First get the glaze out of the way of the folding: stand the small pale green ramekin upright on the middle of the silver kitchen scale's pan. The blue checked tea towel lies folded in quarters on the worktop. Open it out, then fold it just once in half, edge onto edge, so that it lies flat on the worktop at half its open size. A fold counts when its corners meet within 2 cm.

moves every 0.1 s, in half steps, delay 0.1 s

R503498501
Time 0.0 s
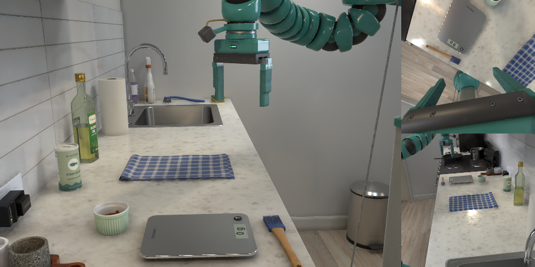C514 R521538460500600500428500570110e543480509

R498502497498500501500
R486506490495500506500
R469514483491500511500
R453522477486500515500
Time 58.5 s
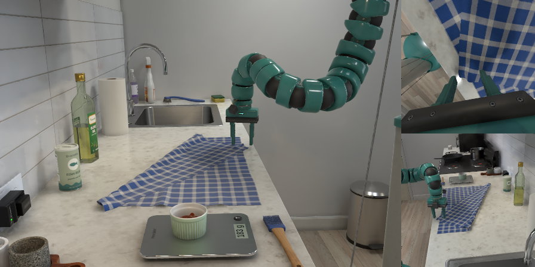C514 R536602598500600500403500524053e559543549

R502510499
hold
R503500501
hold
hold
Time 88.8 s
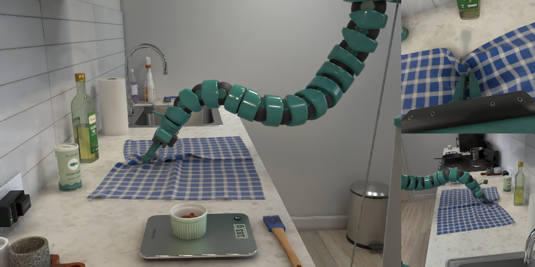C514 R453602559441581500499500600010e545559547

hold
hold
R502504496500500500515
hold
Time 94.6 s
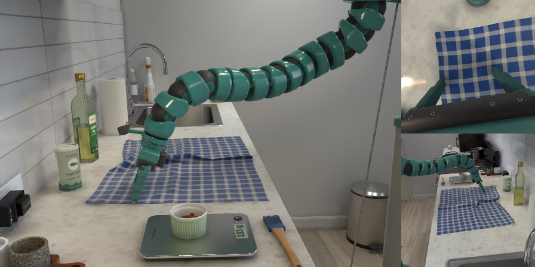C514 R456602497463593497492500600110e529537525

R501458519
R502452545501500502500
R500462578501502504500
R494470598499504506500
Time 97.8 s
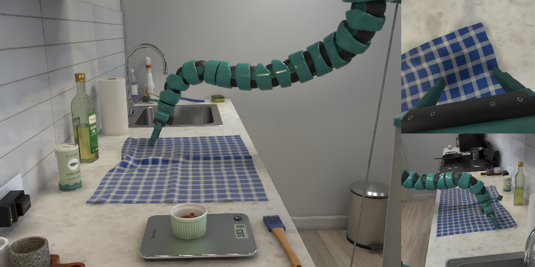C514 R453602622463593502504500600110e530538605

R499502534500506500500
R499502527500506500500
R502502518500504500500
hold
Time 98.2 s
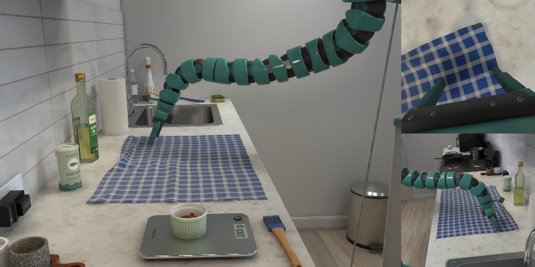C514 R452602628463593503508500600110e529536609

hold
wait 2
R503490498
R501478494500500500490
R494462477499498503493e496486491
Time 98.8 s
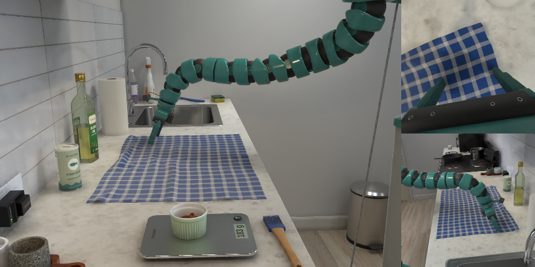C514 R452601628463593503508500600110e530536609

R488454457501496504473e493484478
R479462430501494509500e492496460
R470478407500494510464
R467490394500492510500
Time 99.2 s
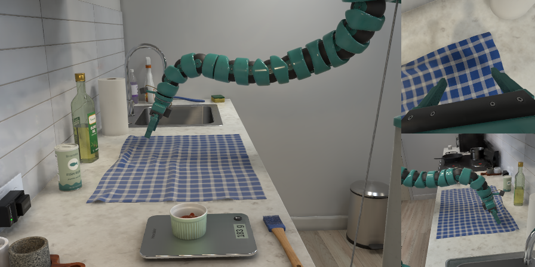C514 R448594617458591502505500600098e529536600

R465488395501492512462
R466488397501492512500
R468492396500494510495
R471496397501496504500e478484450
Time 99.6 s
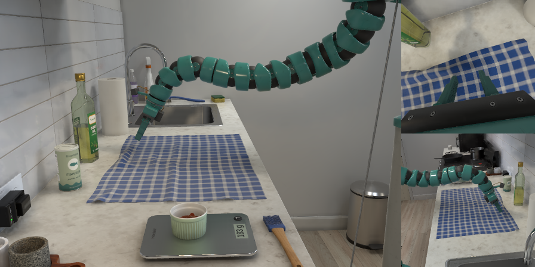C514 R440593596452588500500500600044e526537586

R474500397500498500494e470470455
R476504398501500497500
R476506398499500496496
R480508403
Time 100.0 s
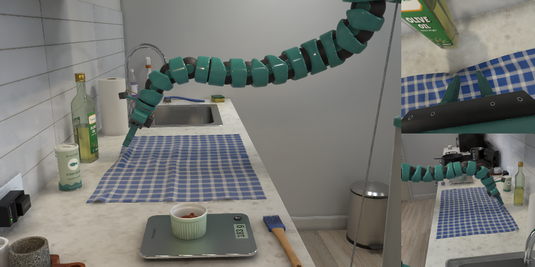C514 R434594574453588500499500600034e519531575

R483504418501500497500
R487500439
R496502462499500498500
R499496484
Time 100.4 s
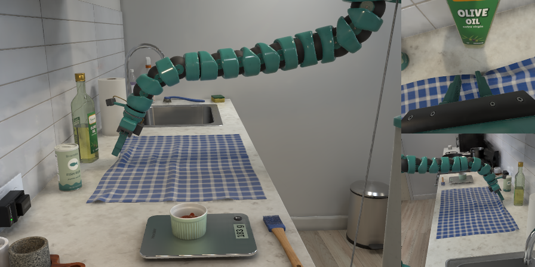C514 R429595559455589500499500600034e513525566

hold
hold
hold
hold
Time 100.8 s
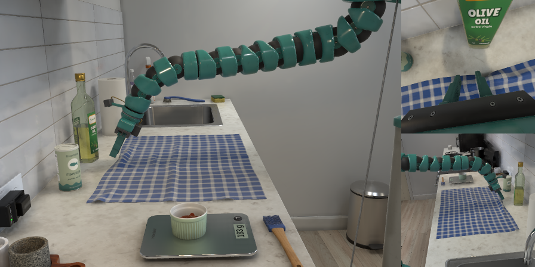C514 R429595557455589499499500600034e513524565

hold
hold
hold
R505498504
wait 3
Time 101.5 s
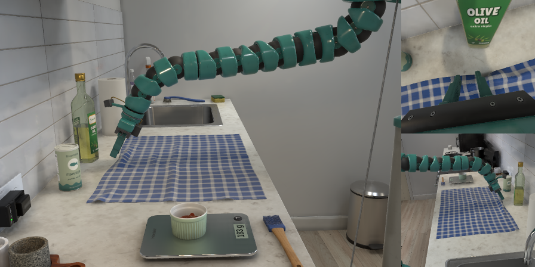C514 R429595558455589499499500600034e513525566

R506506501502500506500e505512504
R506514501501500512500e520530508
R507524500500500517500e531548510
R506526498498500518500
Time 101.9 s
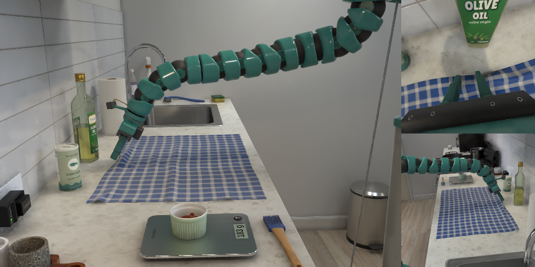C514 R429598558449586500499499600034e517530567

R505522497499500513500
R503512501
R504510502
hold
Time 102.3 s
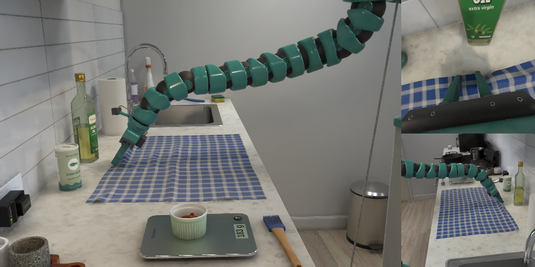C514 R429602558444583500499500600034e520536567

R506504501500500500497
hold
R504504502
hold
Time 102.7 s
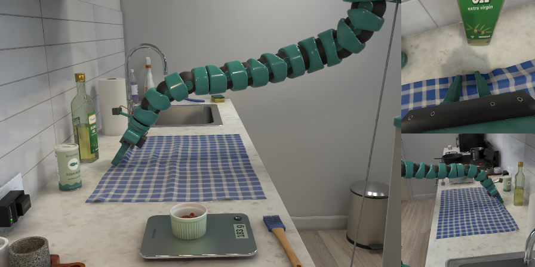C514 R429602558443582500499500600031e520536567

hold
hold
R506504501499500498490
R506504501499500498490
hold
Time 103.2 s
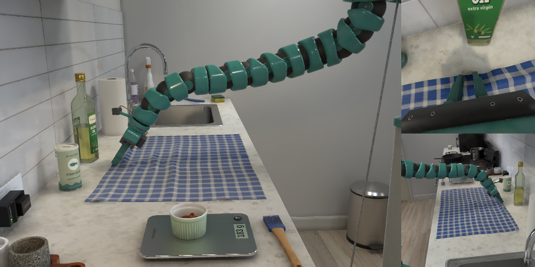C514 R429602558444583499499500600022e520536567

R506504501502500499500
R506504501502500499490
hold
hold
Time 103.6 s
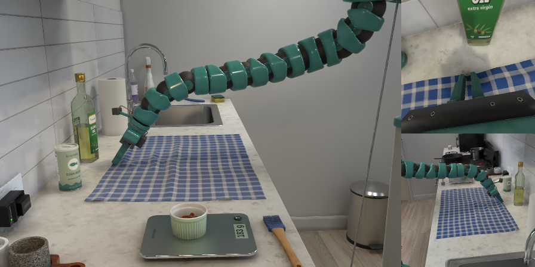C514 R429602558444583499499500600013e520536567

R504502499
R504502499499500498493
R504502499499500498494
R506504501500500500495
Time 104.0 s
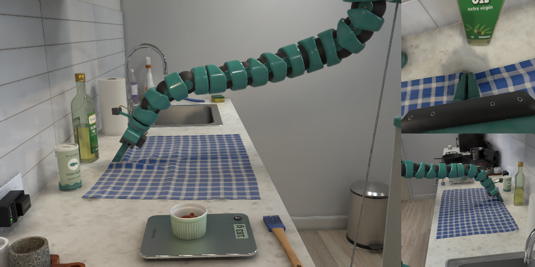C514 R429602558444583499499500600004e520536567

hold
hold
R504504499501500497500
hold
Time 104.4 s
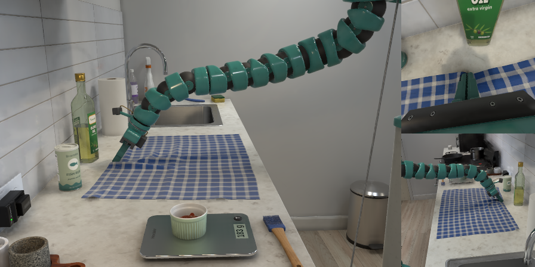C514 R429602558443582499499500600002e520536567

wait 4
R506502501
hold
R504502499
R507498500
R512492499
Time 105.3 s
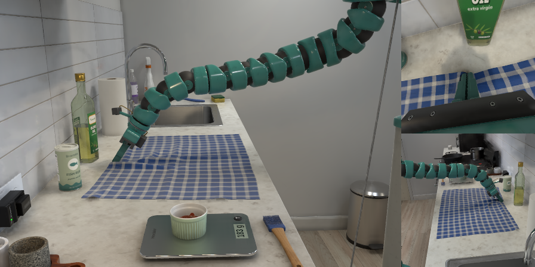C514 R429602558444583499499500600002e520536567

R519478499
R525462498
R523458501
R520470501
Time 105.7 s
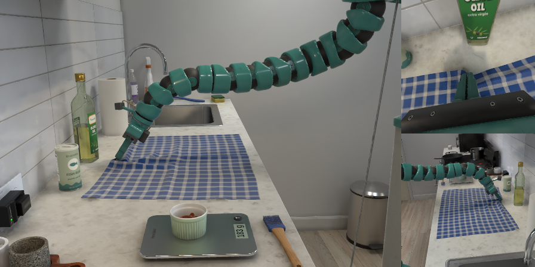C514 R433596558444583499499500600002e525537566

R513480501
hold
R504496499
hold
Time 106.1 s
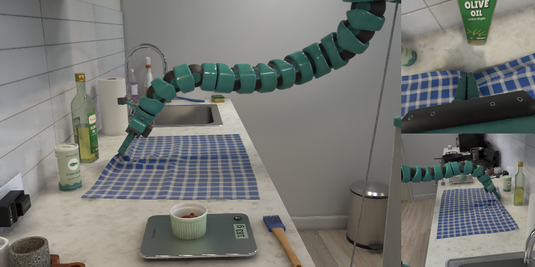C514 R435594558444583499499500600002e526537566

hold
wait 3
R503498498
hold
R503498498
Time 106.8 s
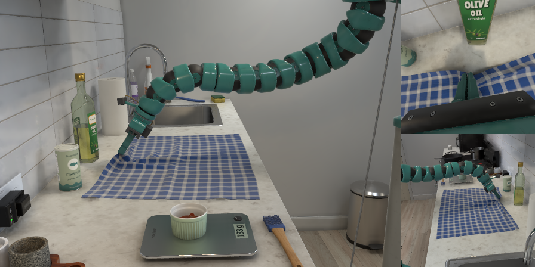C514 R434594558444583499499500600002e526537565

hold
hold
R509488499e502490506
R519474499499500498500e509488503
R533454502499500496500
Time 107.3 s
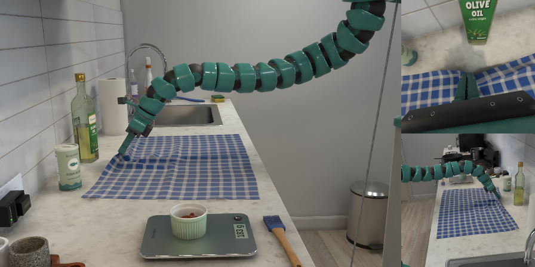C514 R436592558445583499499500600002e527536566

R543438500501500494500e524486479
R550434500501500494500e527492462
R553436500500500493500e527488458
R554442502500500493500e526486456
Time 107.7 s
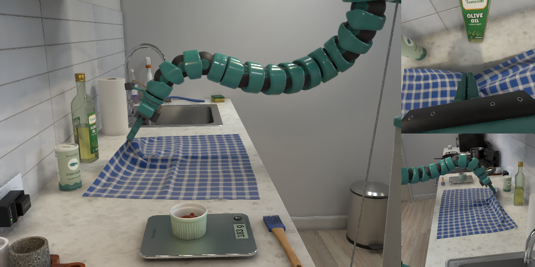C514 R445580557448585499498500600002e534534558

R552450501501500497500e528494445
R553462503503500501500e533504434
R553464500502500503500e531502435
R559466501502502503500e534500436
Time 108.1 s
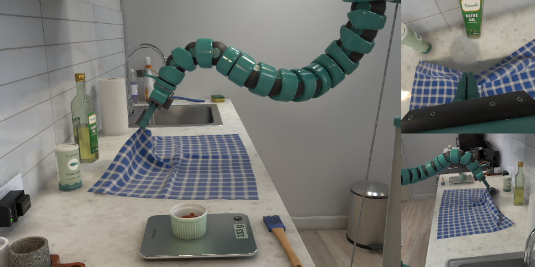C514 R456571558448585498498501600002e541533545

R566466501502502506500e541494436
R575470500502500506500e545494435
R580478501
R584488503501502502500
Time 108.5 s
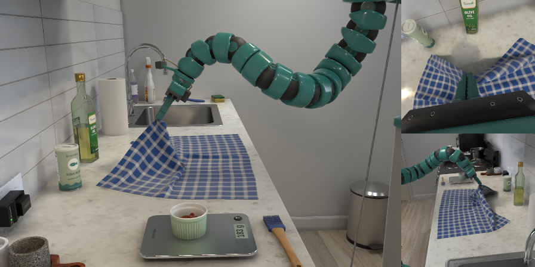C514 R470565558444583498498501600002e550532532

R592500503502502496500
R602516501502500489500
R607530500502500482500
R606542503501500477500
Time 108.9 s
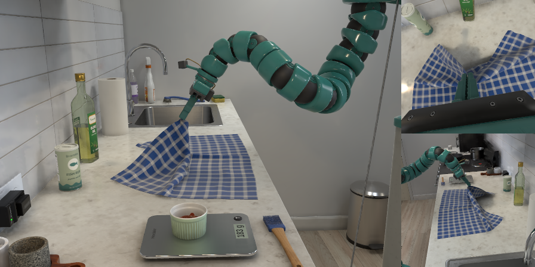C514 R490568558449586499498500600002e559532522

R603552502502500474500
R599560503504500473500e529532490
R595568501501500470500e527528494
R587574504502500467500e522532500
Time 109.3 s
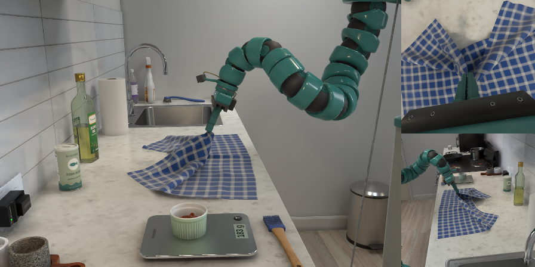C514 R510581558466594500499500600002e566537519

R579576502501500470500e519540504
R564566502501500477500e521536503
R549552501500500486500
R533536499
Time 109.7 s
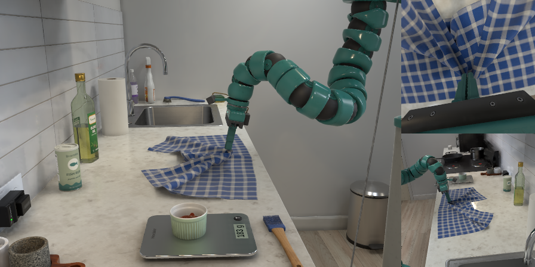C514 R523595558482598500499500600002e570544519

R522524500
R512508499
R506500501
hold
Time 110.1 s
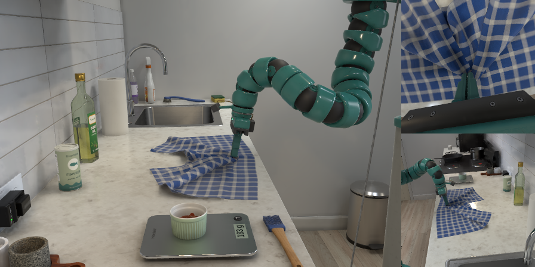C514 R525598558483598500499500600002e573546519

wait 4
R500498500
hold
hold
R503498501
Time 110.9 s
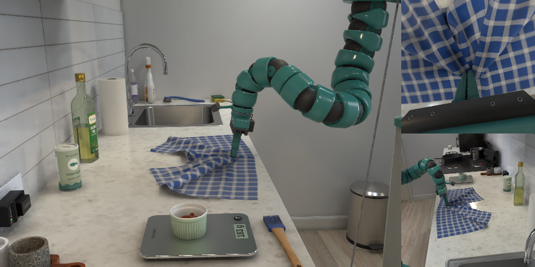C514 R525598558482598500499500600002e573546519

hold
R503498501500500500512
hold
hold
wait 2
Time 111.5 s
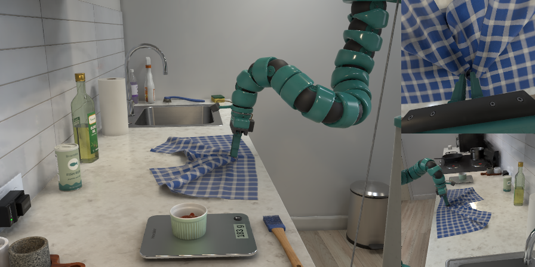C514 R525598559483598500499500600014e572546519

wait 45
R503498501500500500513
R503496501
hold
hold
hold
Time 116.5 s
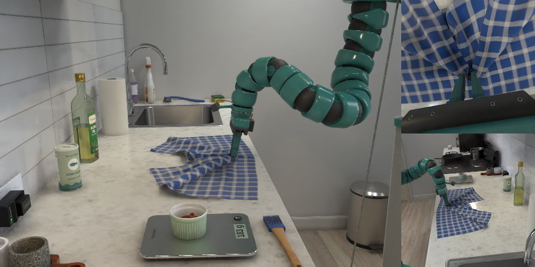C514 R525598559483598500499500600027e572546519

hold
R502498499500500500503
hold
hold
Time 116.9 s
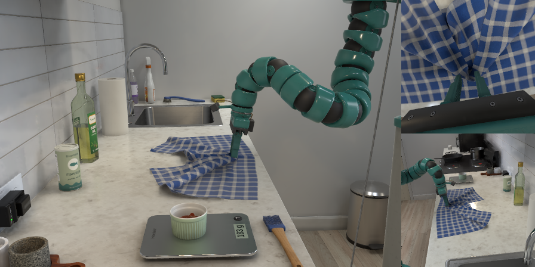C514 R525598558483599500499500600030e572546519

R496492501
R483484500
R469464497
R459446494499498503500e461458500
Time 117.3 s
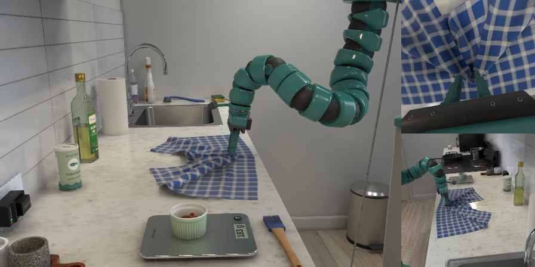C514 R521595558483599500499500600030e569544520

R435450486499494513500e471466500
R407470474500488524500e477492506
R393490467501486530500e485526513
R389498464500486532504e480536521
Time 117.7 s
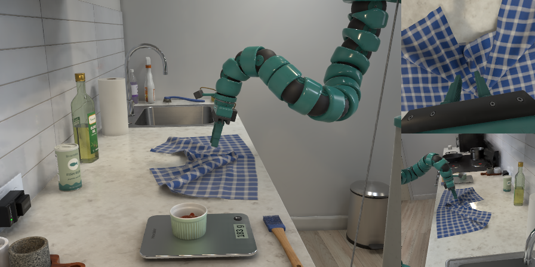C514 R503588554470595499492498600030e563542521

R401504468500486517500e461532531
R419510470501488494500
R434512477503490483505
R446514481501492480500
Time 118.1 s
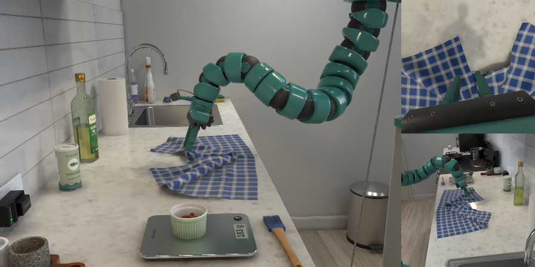C514 R485590548470595498484497599038e552545529

R453512484501494480500
R457514483501494480504
R461512485502494482500e434486559
R465512488502494484500
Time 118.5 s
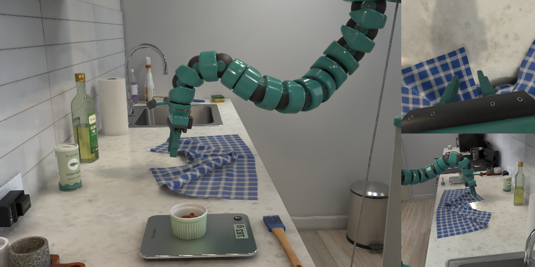C514 R475593545485599499479498598042e538541540

R466508489500494486500
R469508487500494486500
R473510489500496486500
R477510491501496487500
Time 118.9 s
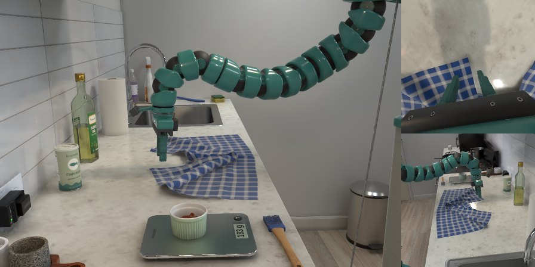C514 R467596543496600501475498597042e525533551

R484504494499498491500
hold
R501496497
hold
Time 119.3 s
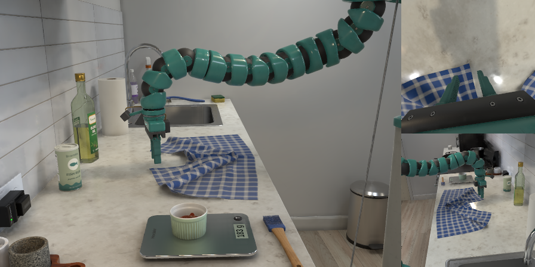C514 R465596543500600500474500597042e519528555

hold
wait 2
R502508499e491492508
R502518499497500499500e490488517
R502524499e485484517
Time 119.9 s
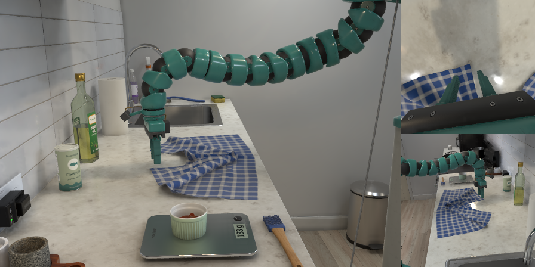C514 R464598542500600500474500597042e518527556

R504526499496500498500e489494512
R502520499
R504518499
R503508498
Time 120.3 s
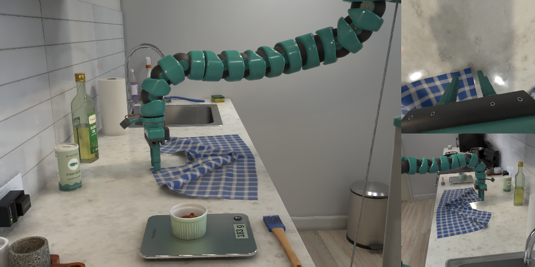C514 R464603542501600498474502597042e516527557

R504502499499498503503
R503502501501498502503
hold
hold
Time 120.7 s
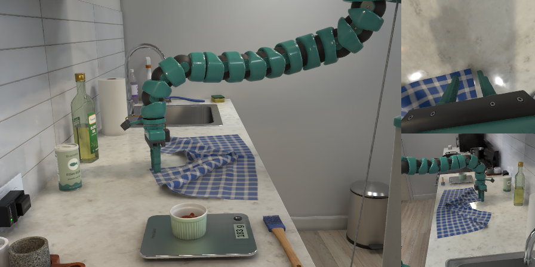C514 R464603542500600498473502596045e517527558

R503502498
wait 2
R504502495500500500492
R504502492500500500485
R506502491
R507502488500500500478
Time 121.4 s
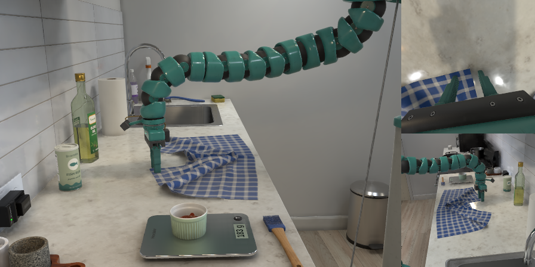C514 R464603542501600497473503596045e517527557

R508502490
R505502494501500502490
R504502492501500502490
R505502494
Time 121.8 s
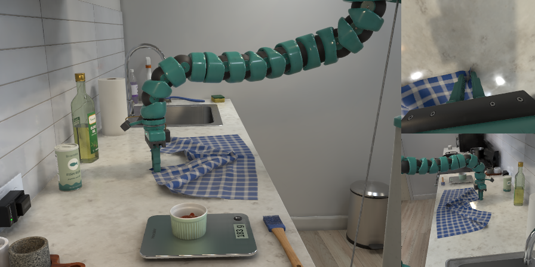C514 R465603539500600497473503596013e517528556

R504502495502500499503
hold
R504502499
hold
